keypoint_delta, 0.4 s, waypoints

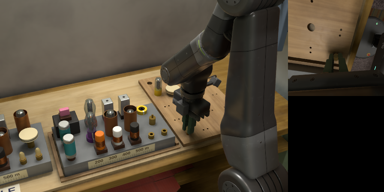R 144 726 830, 0 100 0, 60 0 -80, 12. Base. Camera 1575, 1 59 81, 100 -1 0

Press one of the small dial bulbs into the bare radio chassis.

R478444490506499492492499511
